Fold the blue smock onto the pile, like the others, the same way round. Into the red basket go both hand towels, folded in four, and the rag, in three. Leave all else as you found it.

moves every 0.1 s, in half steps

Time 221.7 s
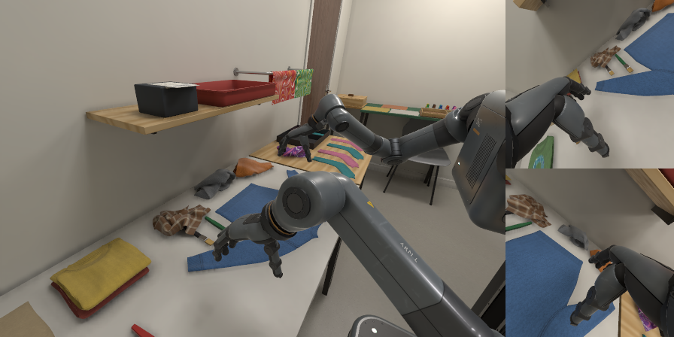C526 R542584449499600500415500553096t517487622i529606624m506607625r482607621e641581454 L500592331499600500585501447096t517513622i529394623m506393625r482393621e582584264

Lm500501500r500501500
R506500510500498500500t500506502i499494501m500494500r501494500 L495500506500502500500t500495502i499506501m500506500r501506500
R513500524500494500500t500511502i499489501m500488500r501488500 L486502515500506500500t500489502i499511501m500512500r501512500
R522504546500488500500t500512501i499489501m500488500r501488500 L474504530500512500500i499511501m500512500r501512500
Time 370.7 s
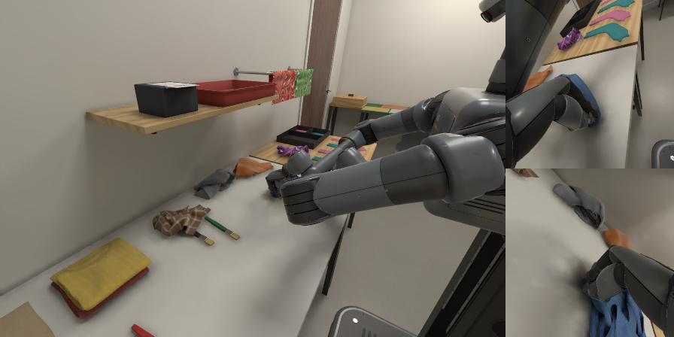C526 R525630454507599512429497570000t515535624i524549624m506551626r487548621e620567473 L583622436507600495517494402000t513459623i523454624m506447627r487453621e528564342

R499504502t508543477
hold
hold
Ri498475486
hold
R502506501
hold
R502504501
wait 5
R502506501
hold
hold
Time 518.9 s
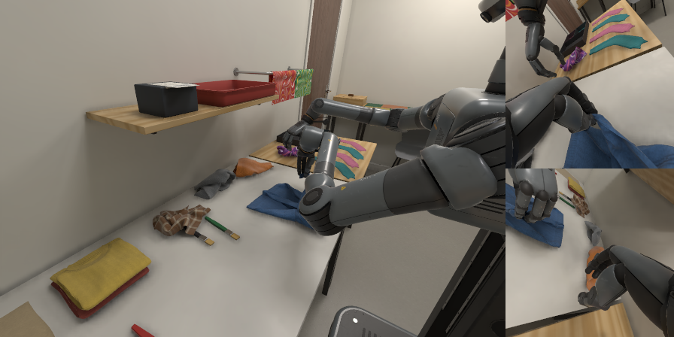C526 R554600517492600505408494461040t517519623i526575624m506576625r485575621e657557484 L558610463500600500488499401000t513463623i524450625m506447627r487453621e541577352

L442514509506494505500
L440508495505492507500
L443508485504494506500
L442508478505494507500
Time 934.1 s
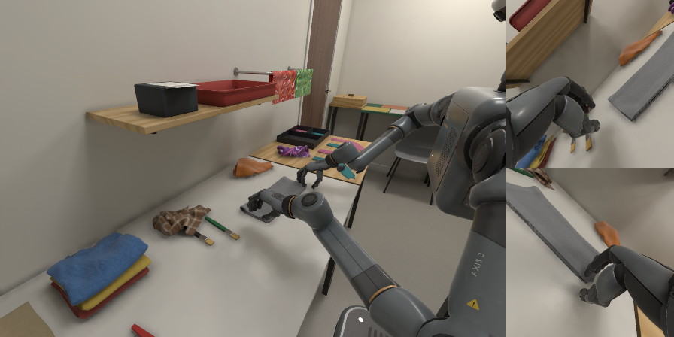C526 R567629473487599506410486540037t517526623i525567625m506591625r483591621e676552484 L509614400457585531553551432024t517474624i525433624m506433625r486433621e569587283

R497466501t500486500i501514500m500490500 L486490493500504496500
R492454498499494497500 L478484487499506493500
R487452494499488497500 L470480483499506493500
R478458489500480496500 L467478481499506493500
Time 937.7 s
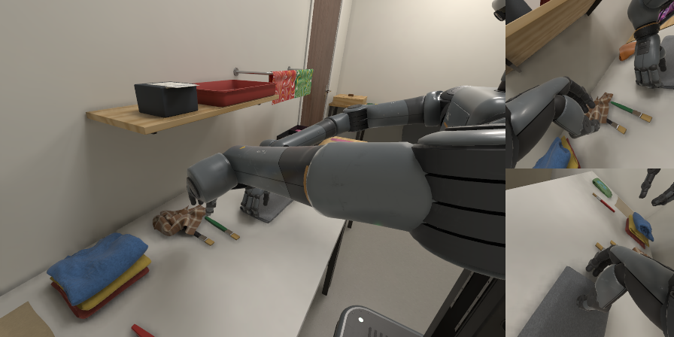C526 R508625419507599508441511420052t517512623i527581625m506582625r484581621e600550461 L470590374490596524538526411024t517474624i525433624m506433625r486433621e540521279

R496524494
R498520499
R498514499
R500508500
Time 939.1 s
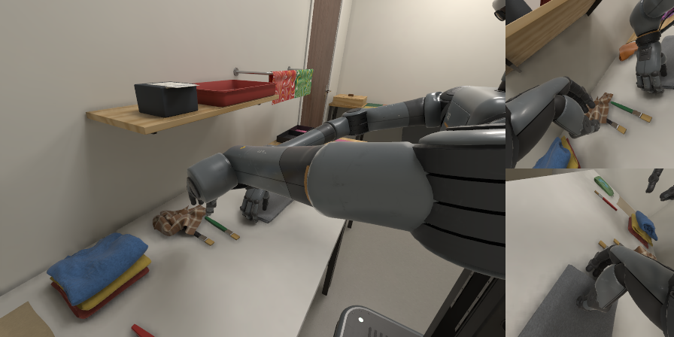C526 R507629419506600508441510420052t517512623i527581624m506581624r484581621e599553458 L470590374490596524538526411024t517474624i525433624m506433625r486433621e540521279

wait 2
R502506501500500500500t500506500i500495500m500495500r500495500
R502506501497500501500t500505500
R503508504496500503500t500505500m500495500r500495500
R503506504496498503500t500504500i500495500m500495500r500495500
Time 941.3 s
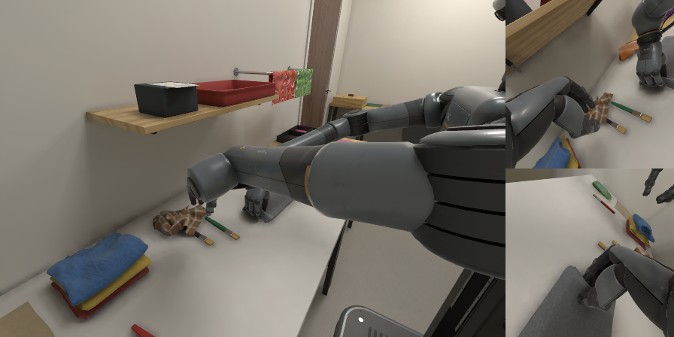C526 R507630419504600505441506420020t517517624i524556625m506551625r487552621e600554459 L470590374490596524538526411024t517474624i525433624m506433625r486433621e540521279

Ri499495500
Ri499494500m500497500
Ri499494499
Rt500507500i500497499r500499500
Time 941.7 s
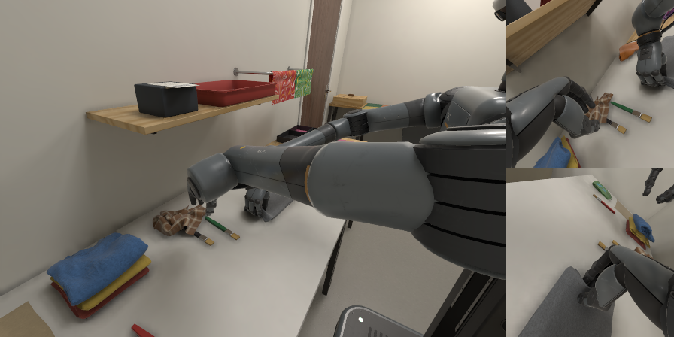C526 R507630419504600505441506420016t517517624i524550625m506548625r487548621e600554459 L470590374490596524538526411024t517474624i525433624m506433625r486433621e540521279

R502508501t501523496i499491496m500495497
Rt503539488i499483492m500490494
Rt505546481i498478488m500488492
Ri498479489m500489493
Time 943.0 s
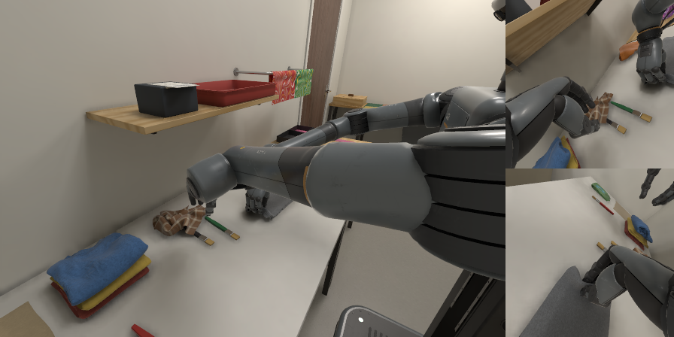C526 R508627420503600504441505420002t517529623i523547624m506547624r487548621e602553462 L470590374490596524538526411024t517474624i525433624m506433625r486433621e540521279

R514458518496500504500m500488493
R518460522496500504500
R519464525495500502500
R518466527495500502500
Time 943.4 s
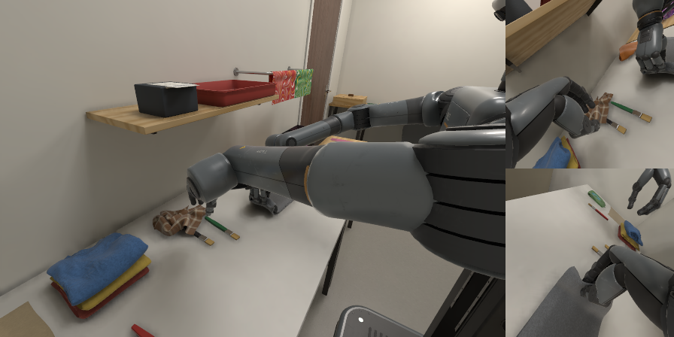C526 R512618424500600500440500420002t517529623i523547624m506547624r487548621e607550469 L470590374490596524538526411024t517474624i525433624m506433625r486433621e540521279

R518468527494500504500
R520470528496500504500
R525476530494500504500e529488528
R526482533494500504500
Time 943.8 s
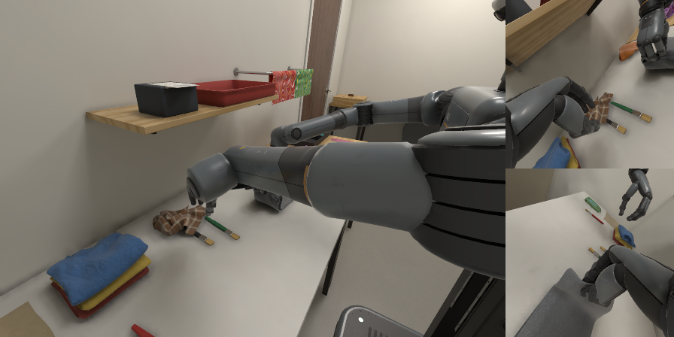C526 R516612430497600496440495420002t517529623i523547624m506547624r487548621e614548475 L470590374490596524538526411024t517474624i525433624m506433625r486433621e540521279

R525484535493500505500
R527486536491500505500
R528490538491500505500
R529492537493498505500
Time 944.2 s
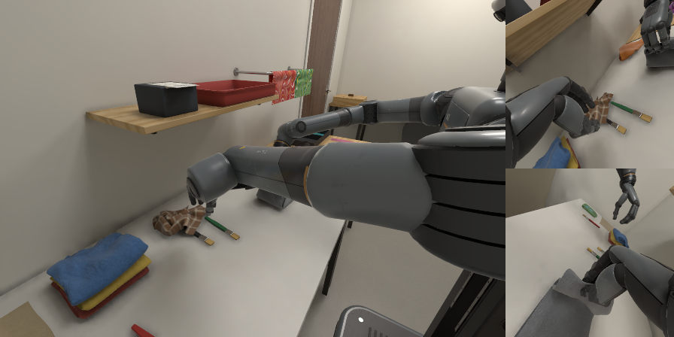C526 R522609438493599491441488420002t517529623i524547624m506547624r487548621e623548480 L470590374490596524538526411024t517474624i525433624m506433625r486433621e540521279

R529494537493500505500
R527496536491500505500
R528502538491500505500
R528506538490500506500
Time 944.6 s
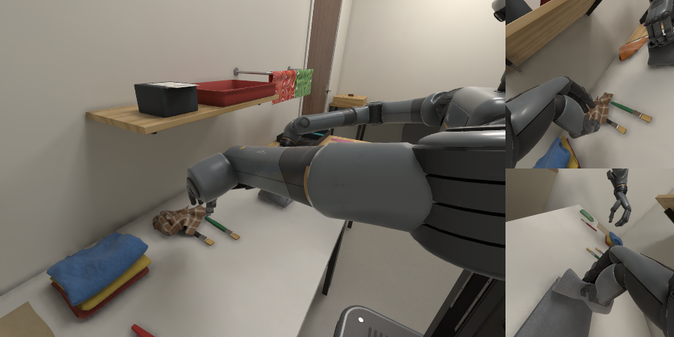C526 R527608446489598485441481421001t517530623i524548624m506547625r487548621e631549483 L470590374490596524538526411024t517474624i525433624m506433625r486433621e540521279

R529510537489500508500e531508509
R527514536489500508500i498476487
R526518537490500506500
R527520536490500506500
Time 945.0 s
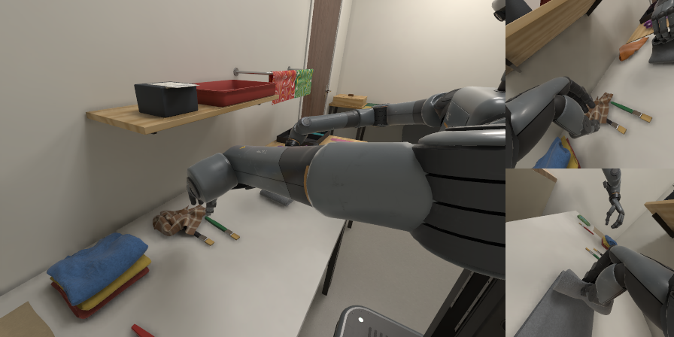C526 R533611454483596477443472423001t517530623i524547624m506547625r487548621e639552485 L470590374490596524538526411024t517474624i525433624m506433625r486433621e540521279

R526522533489500508500
R526524533488500507500
R525526530488500507500
R522528528489500508500
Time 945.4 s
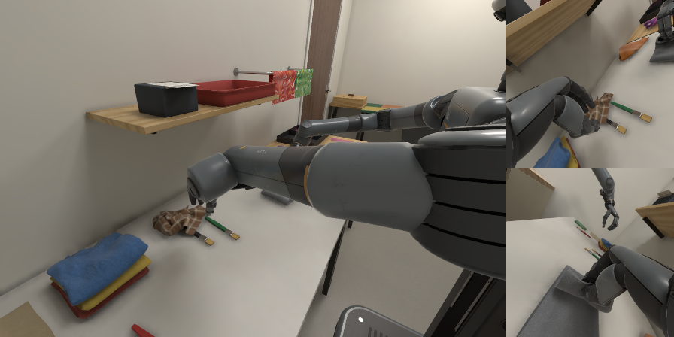C526 R538616461477592469445462426001t517530623i524548624m506547625r487548621e644557484 L470590374490596524538526411024t517474624i525433624m506433625r486433621e540521279

R522532528489500508500
R521532526490498506500
R517528520493498505500
R511520514496500503500
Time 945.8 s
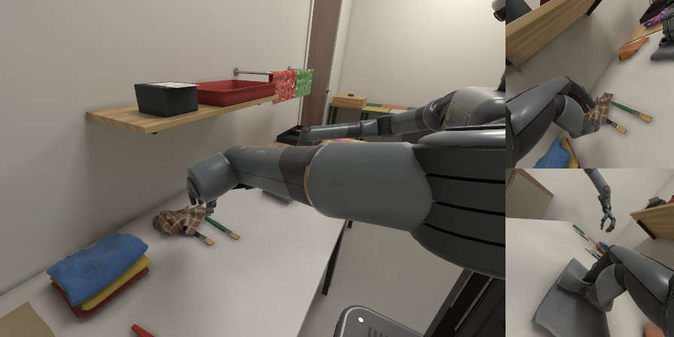C526 R542622466473589463447454428001t517530623i524548624m506548625r487548621e646563482 L470590374490596524538526411024t517474624i525433624m506433625r486433621e540521279

R505510507497500501500
hold
hold
hold
R504500506
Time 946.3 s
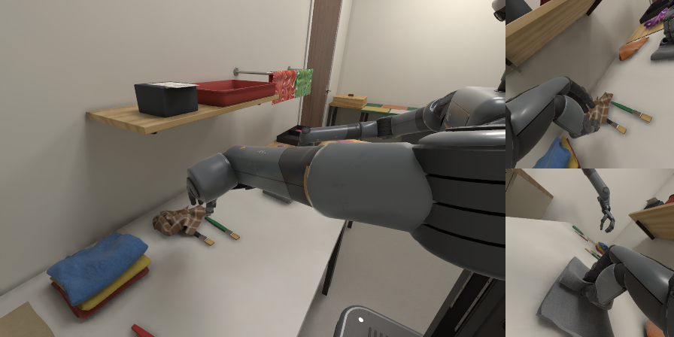C526 R543623467472588462448453429001t517530623i524548624m506548625r487548621e646564481 L470590374490596524538526411024t517474624i525433624m506433625r486433621e540521279

R508500511
R509500513
R507500512
hold
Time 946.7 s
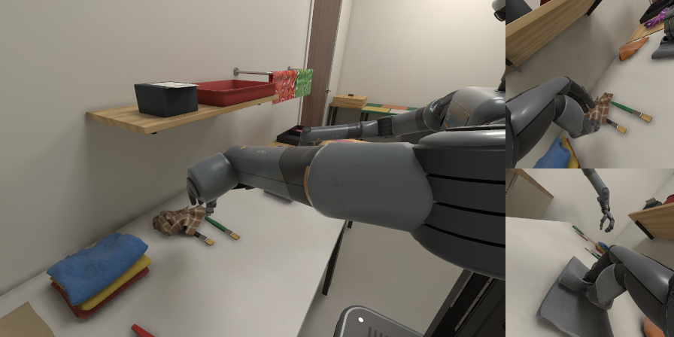C526 R544623469472588462448453429001t517530623i524548624m506548625r487548621e647564482 L470590374490596524538526411024t517474624i525433624m506433625r486433621e540521279

hold
hold
R500500500503500499500t505536484i498481490m500492494r500504500
R500498500504500497500t502514496i501506501m500511500r499516502e499488506
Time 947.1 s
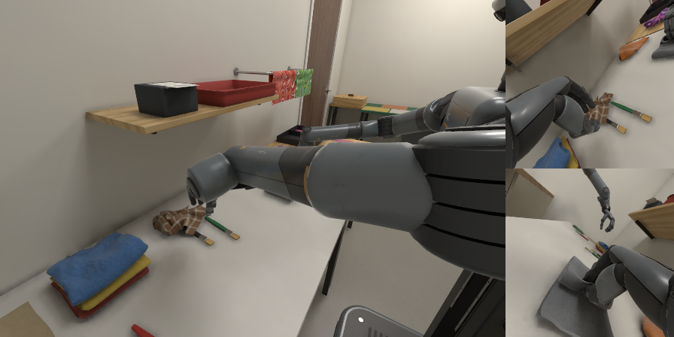C526 R545623469473589463447454428002t517530623i524549624m506549625r487550621e647563482 L470590374490596524538526411024t517474624i525433624m506433625r486433621e540521279

R502496501504500497500t500487501i503529502m500531501r497533501
R501496503504500497500t500475501i503537500m500536501r497533500
R500494504504500497500t500468501i503533498m500527499r498522498
R501492503504500497500t500483500i502517498m500514499r499511498
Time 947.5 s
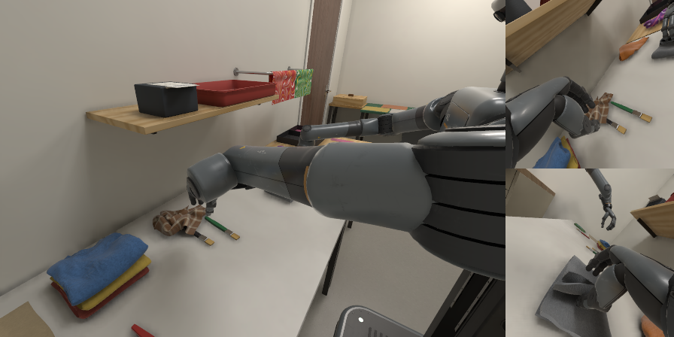C526 R545622470475590465446457427061t517507624i527586625m506585625r484584622e647561483 L470590374490596524538526411024t517474624i525433624m506433625r486433621e540521279

R503492504t500495499i500504499m500504499
R504492504504500497500t500501500
R504490506504500497500
R504490506504500497500
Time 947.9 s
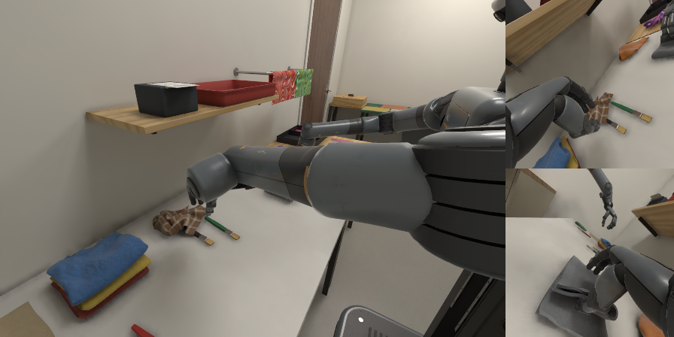C526 R546620471476591467445460427064t517506624i527587624m506587625r484587621e648559484 L470590374490596524538526411024t517474624i525433624m506433625r486433621e540521279

R504490504504500497500
R504490504504500497500
R504488506504500497500
R504486506
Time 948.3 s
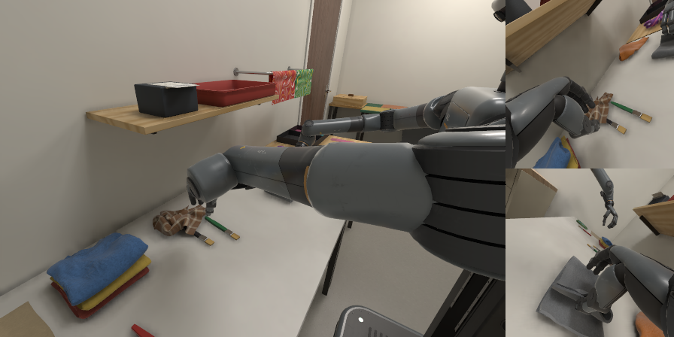C526 R546618473478593470445463425064t517506624i527587624m506587625r484587621e649557485 L470590374490596524538526411024t517474624i525433624m506433625r486433621e540521279

R505484507503500499500
R506482510504500497500
R507478512504500497500
R507476512504500497500
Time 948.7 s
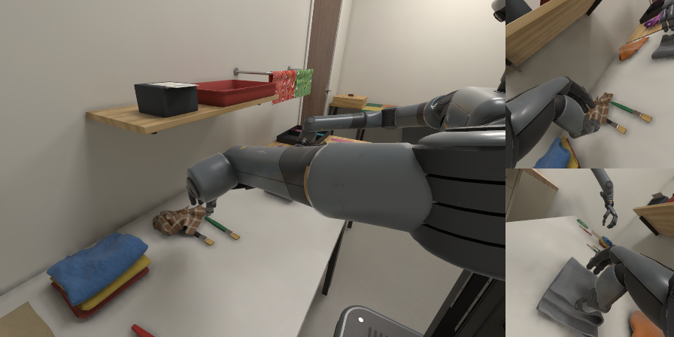C526 R548614475480594472444465425064t517506624i527587624m506587625r484587621e650555486 L470590374490596524538526411024t517474624i525433624m506433625r486433621e540521279

R509472513504500497500
R508470515504500497500
R509472513504500497500
R507474512504500497500e504478506
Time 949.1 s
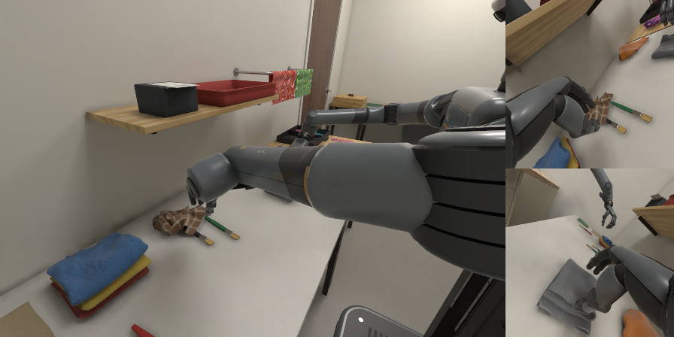C526 R550608478481595475443469424064t517506624i527587624m506587625r484587621e652551487 L470590374490596524538526411024t517474624i525433624m506433625r486433621e540521279

R504484506
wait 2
R500500500
Rt500498500i500502500m500503500r500503500
R499504497501500498500t500492500i501508500m500508500r499508500
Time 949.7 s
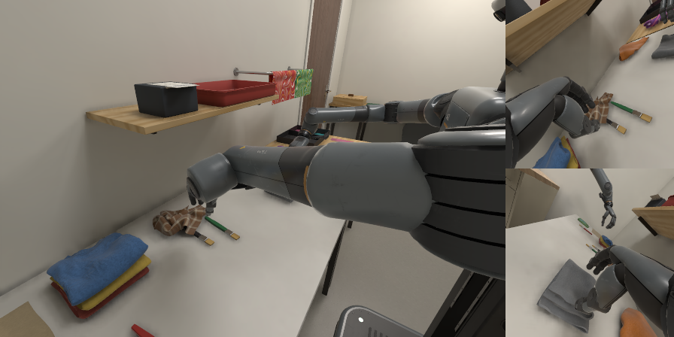C526 R550607478482595475443469424065t517506624i527587624m506587625r484588621e653549487 L470590374490596524538526411024t517474624i525433624m506433625r486433621e540521279

R496510496504500497500t500487500i501510501m500513500r499513500
R493516492505500498500t500484498i501513500m500516500r499516500
R492518489506500496500t500488498i501509500m500513500
R493522488507500495500i501508498r499507500
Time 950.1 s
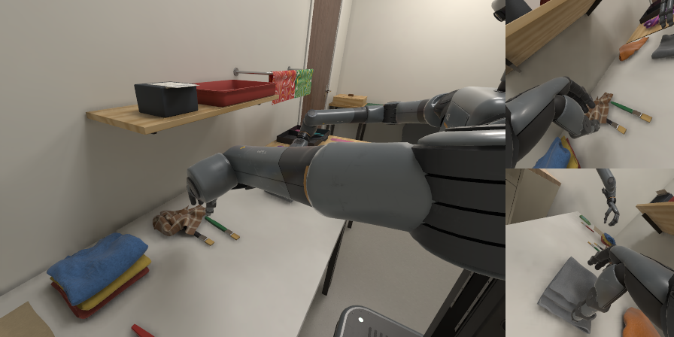C526 R549610477484596478443473423096t517490623i529602625m506604625r482605621e651550487 L470590374490596524538526411024t517474624i525433624m506433625r486433621e540521279

R494522490507500495500
R494524490506500496500
R495524493506500496500
R495524493507500495500
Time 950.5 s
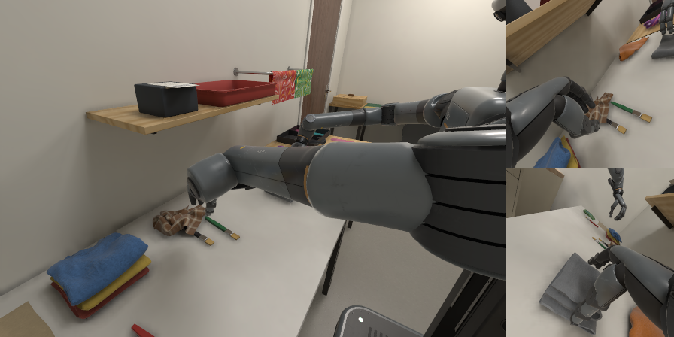C526 R548615475488598483442479421096t517487622i529603625m506607625r482607621e649551487 L470590374490596524538526411024t517474624i525433624m506433625r486433621e540521279

R495522493507500495500
R495524493507500495500
R496524494506500496500
R496524494506500496500
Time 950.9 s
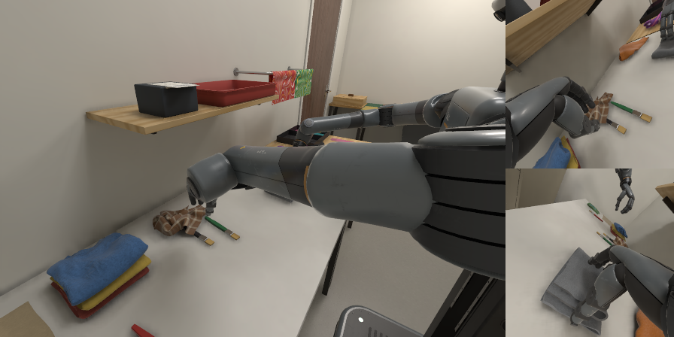C526 R547620474491599488441485420096t517487622i529603625m506607625r482607621e646552486 L470590374490596524538526411024t517474624i525433624m506433625r486433621e540521279

R498524495e487504498
R497524496504500497500e490502497
R500526496e490506497
R499520497503500499500
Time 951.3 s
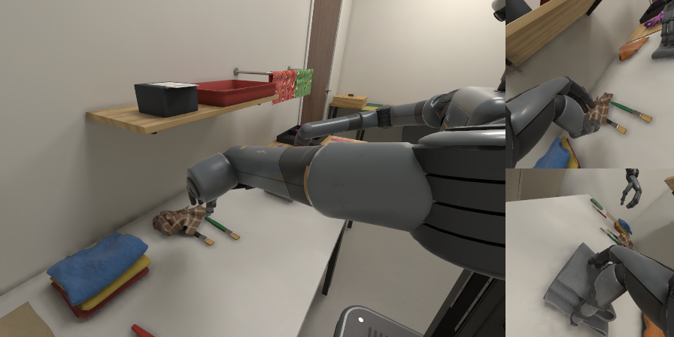C526 R546626473494599490441488420096t517487622i529603625m506607625r482607621e644553485 L470590374490596524538526411024t517474624i525433624m506433625r486433621e540521279

R498514499
R500506500 L500498500
hold
Ri500505498
